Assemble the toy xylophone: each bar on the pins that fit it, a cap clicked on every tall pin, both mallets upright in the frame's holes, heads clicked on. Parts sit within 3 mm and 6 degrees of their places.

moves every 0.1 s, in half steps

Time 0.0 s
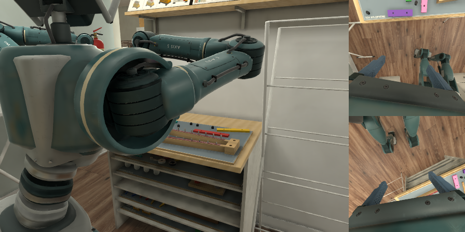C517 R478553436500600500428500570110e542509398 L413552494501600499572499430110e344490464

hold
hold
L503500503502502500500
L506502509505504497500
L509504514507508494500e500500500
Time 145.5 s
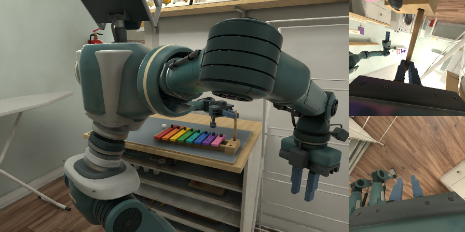C517 R573587371500600500550500414023e520506325 L565577495543501410590501543010e467569530

L500510498
L500512500
L500512500
L500512500
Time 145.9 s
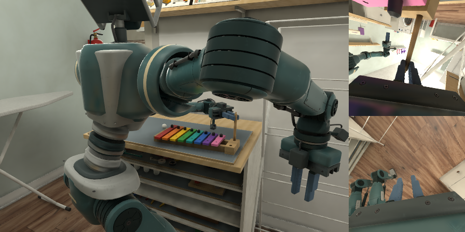C517 R573587371500600500550500414023e520506325 L564580495543500410590501543010e468570529

L500512500
L500510500
L500510500
L500512500
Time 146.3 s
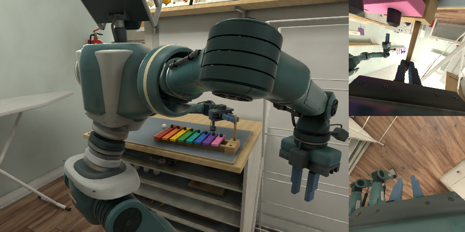C517 R573587371500600500550500414023e520506325 L564582495543500410590501543010e468570528

L500512500
L500510500
L500510500
L500512500
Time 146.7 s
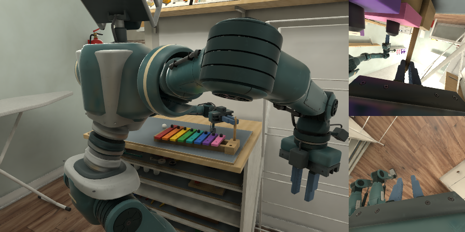C517 R573587371500600500550500414023e520506325 L564584495543500410590501543010e469571527

L500512500
L500500500
hold
hold
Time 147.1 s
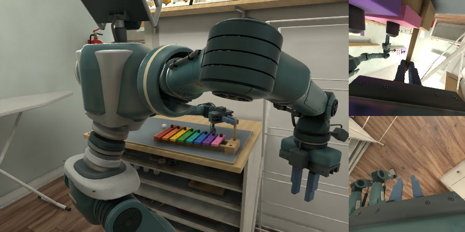C517 R573587371500600500550500414023e520506325 L564584495543500410590501543010e468571527

hold
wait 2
L500500500500500500516
hold
hold
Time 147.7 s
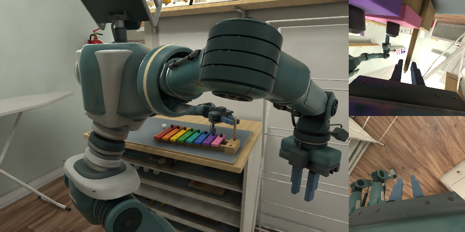C517 R573587371500600500550500414023e520506325 L564584495543500410590501543026e468571527

hold
L500496500
L500486500
L500472500
